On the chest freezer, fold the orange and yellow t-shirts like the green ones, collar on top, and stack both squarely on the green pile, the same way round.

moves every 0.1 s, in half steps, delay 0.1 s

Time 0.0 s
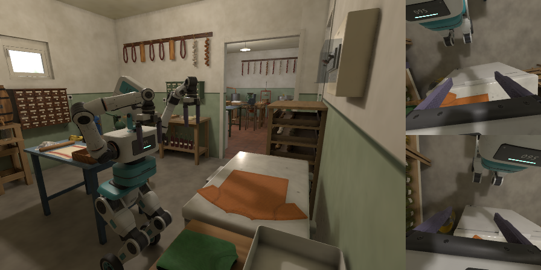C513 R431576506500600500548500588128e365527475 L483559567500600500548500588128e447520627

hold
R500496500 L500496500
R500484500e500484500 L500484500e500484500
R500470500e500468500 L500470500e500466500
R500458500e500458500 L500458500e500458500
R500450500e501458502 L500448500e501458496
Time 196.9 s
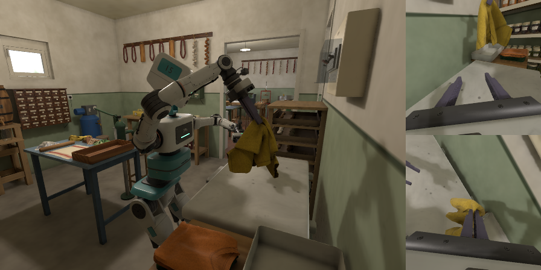C513 R557535448553584488535466413005e460514430 L570590521519531407402500480070e526566652

R493508504491478516500
R494508507491476516500
R494506507493476517500
R493506504493476517500
R493506504493474517500
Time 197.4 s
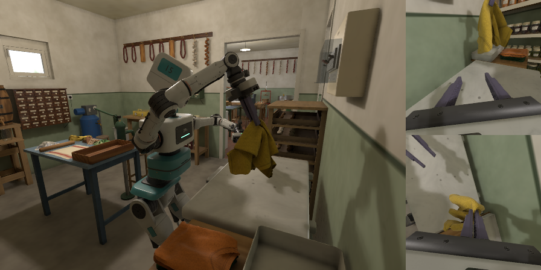C513 R554537450540591493561468428005e467514435 L570590521519531407402500480070e526566652

R492506506494474515500
R494506507494474515500
R494506507494474515500
R494508507496474515500
R493508504496474515500
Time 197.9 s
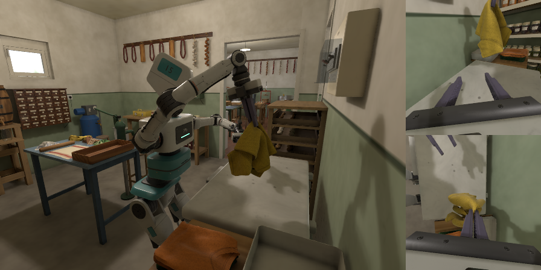C513 R553539452527596496581475448004e473514440 L570590521519531407402500480070e526566652

R493506504496472515500
R493506504496472513500
R494506507495472509500e503496511
R494506507495472503500e492490500
R492506506496470501500e488494492
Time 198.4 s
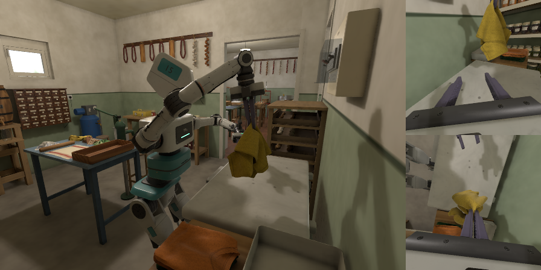C513 R551541453517599498595483473004e476513443 L570590521519531407402500480070e526566652

R493506504496470501500
R493506504496472501500
R492506506496470501500
R493506504496470501500
R495506505496470501500
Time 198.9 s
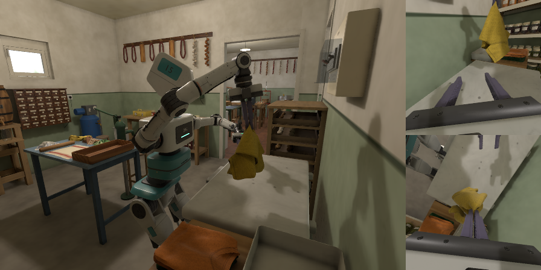C513 R549543455517598498599483501004e474514440 L570590521519531407402500480070e526566652

R494508507496470501500
R494506507496470501500
R493506504496470501500
R493506504496470501500e489498493
R494506507496468501500e486492498
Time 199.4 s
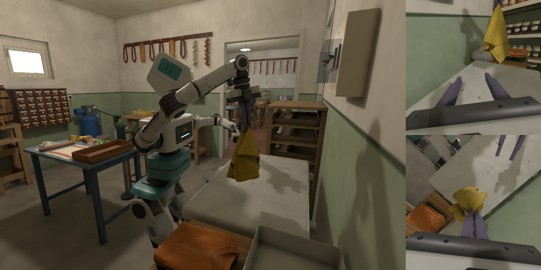C513 R547545456517599499594484530004e472515438 L570590521519531407402500480070e526566652

R494506507496470499500e489496495
R493506504496472499500
R495504505498474501500
R496504505498476501500
R497504503496482501500
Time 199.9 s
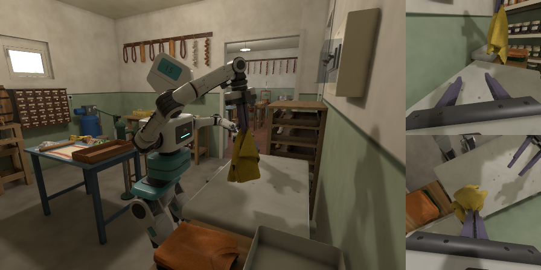C513 R545546457517599500583486553004e471515437 L570590521519531407402500480070e526566652

R496504501498486499500
R498502501498490499500
R499500502500494500500
hold
hold
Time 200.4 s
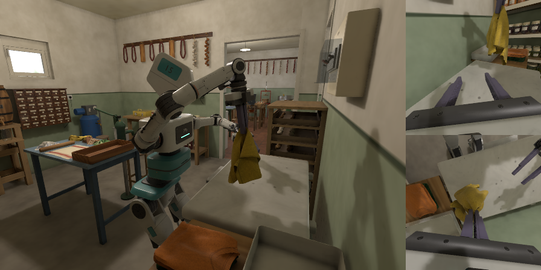C513 R545547458517599500576487563004e471516436 L570590521519531407402500480070e526566652

hold
hold
hold
hold
hold
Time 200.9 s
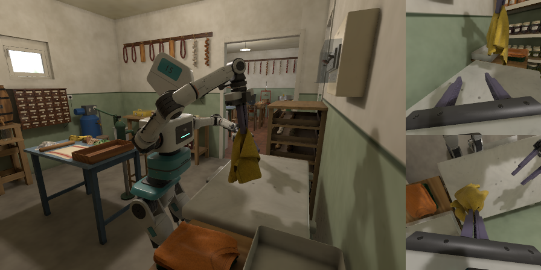C513 R545547458517599500576487563004e471516436 L570590521519531407402500480070e526566652

hold
hold
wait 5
R498496499 L500496500
R498486499e498484499 L500486500e500482500
R500470500e498466499 L500470500e500466500
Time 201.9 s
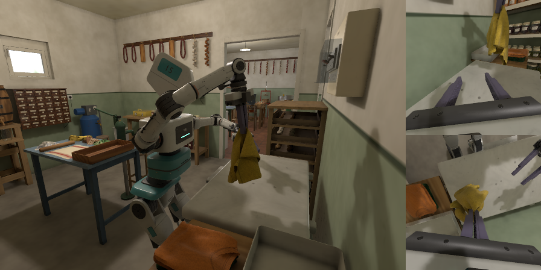C513 R545547458517599500576487563004e471516436 L570589521519531407402500480070e526566652

R500458500e499456502 L500458500e500458500
R500450500e502456507 L500450500e500456500
R500454500e503460505 L500454500e500460500
R500462500e500462500 L500462500e500462500
R500462500e501462498 L500464500e500462500
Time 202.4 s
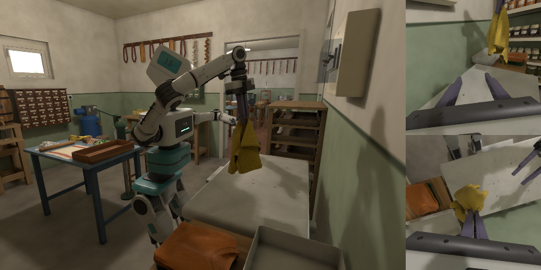C513 R545534458517599500576487563004e471503437 L570577521519531407402500480070e526553652

R500460500e500460500 L500458500e500460500
R500462500e500460500 L500460500e500460500
R500464500e499462498 L500466500e500462500
R500474500e498466493 L500476500e500466500
L500488500e500480500
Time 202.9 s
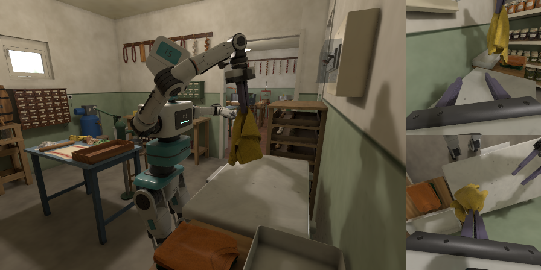C513 R545524458517599500576487563004e471494437 L570567521519531407402500480070e526545652

hold
hold
hold
hold
hold
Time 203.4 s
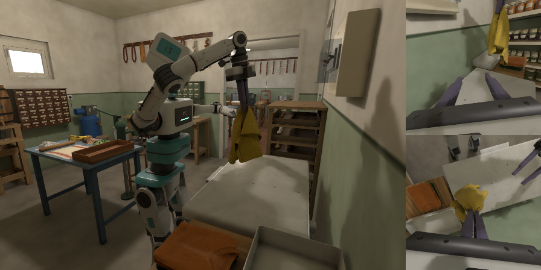C513 R545523458517599500576487563004e470492436 L570566521519531407402500480070e526542652

R500498500
hold
hold
hold
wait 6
L497502497498502499500
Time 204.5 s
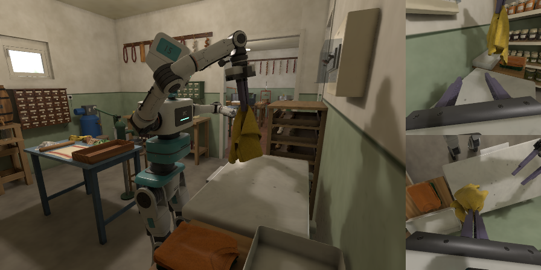C513 R545523458517599500576487563004e470491436 L570566521519531407402500480070e526542652

L493504494496504499497
L487508488494508500500
L481510485491510502500
L475514479487514501500
L470516473485516500500
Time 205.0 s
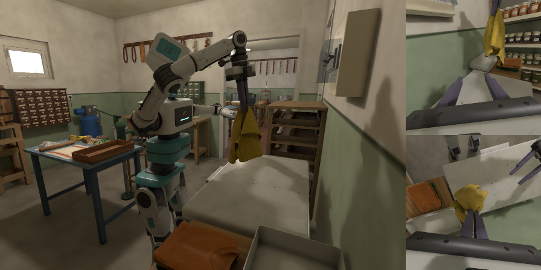C513 R545523458517599500576487563004e470491436 L567568518513525404401498486067e527548651

L469518471484516500500
L469518471484518500500
L468518473483518502497
L468518473483518502500
L467518470484518500500
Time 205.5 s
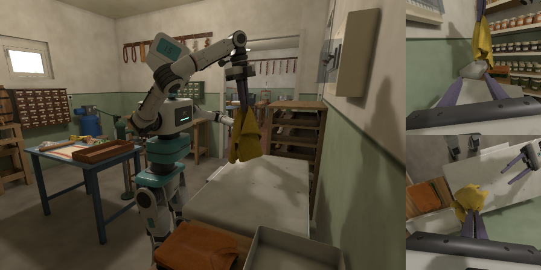C513 R545523458517599500576487563004e470491436 L558573510496510401400496504067e528564644

L467518470484518500500
L467518470481516501500
L467518470483516502500
L468518473484518500500e502544457
L470516473484518500497
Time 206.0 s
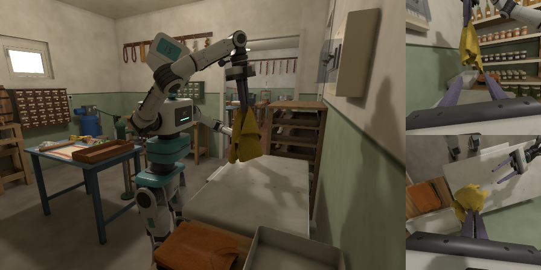C513 R545523458517599500576487563004e470491436 L549578502479493402402498521064e528580633

L473516476487514501500
L478512482491510502500
L485508488494508500500
L492506492
L497502497500502500500
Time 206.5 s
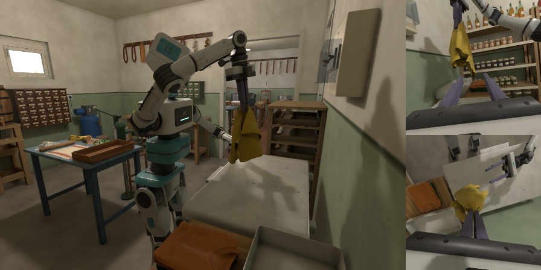C513 R545523458517599500576487563004e470491436 L543581497469483406405500531061e528586626

hold
L500500500
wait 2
L499500496
L497498489500500500497
L493498479
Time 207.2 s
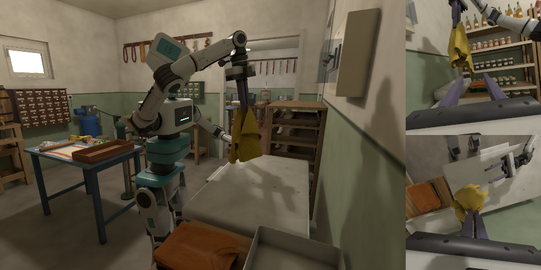C513 R545523458517599500576487563004e470491436 L542581496468483407405500532061e528587624

L491498473
L489496466
L488496459
L486498459
L486498459
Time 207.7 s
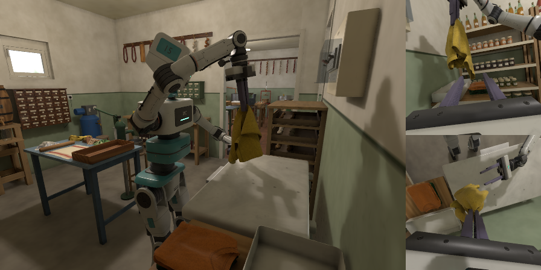C513 R545523458517599500576487563004e470491436 L540580488468483407405500532058e529588619

L488496459
L488496459
L486498459
L486496459
L487496463
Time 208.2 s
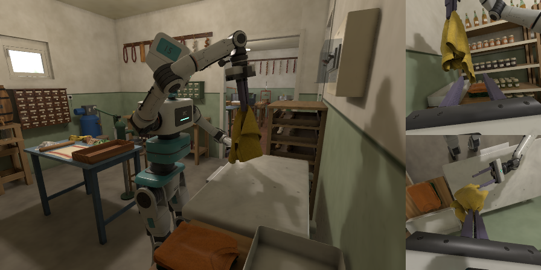C513 R545523458517599500576487563004e470491436 L536580476468483407405500532058e531590609

L490498468500500500497
L493498479
L497498489
L500500494
hold
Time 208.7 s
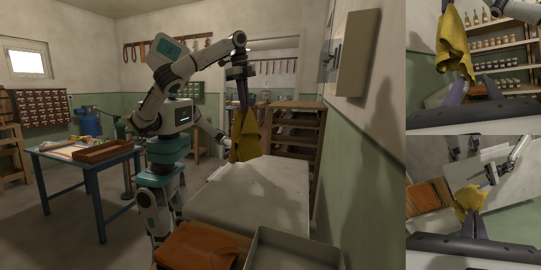C513 R545523458517599500576487563004e470491436 L534579469468483407405500533055e532591603

hold
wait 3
L499504504
L500506506
L504510509498500501500
L507514512
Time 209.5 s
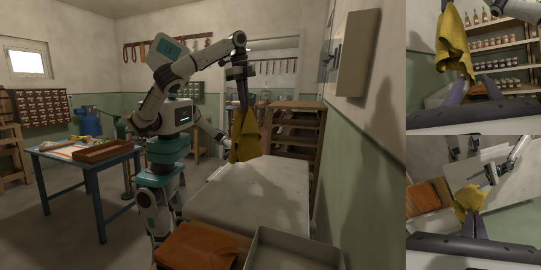C513 R545523458517599500576487563004e470491436 L534580469468483407405500532055e531592604

L506520516e495506511
L509524519498500501500e493506511
L514526518
L518526517496500501500
L521524514496502501500
